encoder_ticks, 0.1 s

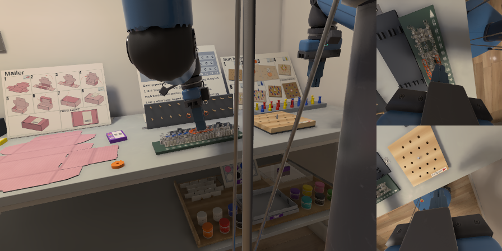R joints -5 -2 119 -1 -109 5, 435 -186 163, 14 0 -99, 0 -100 0, 2. L joints -3 -3 100 9 -98 -95, 414 162 57, -3 -15 -99, -99 17 0, 1. Torso joints 755. Base. Camera -223 172 250, 96 4 -28, 2 -100 -8
1989,2025,3398,2038,812,2101,2,2010,2019,3183,2149,930,963,1,755,0,0,2048

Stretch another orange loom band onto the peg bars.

1989,2024,3398,2038,813,2101,6,2051,2024,3170,2210,923,924,4,755,0,0,2048
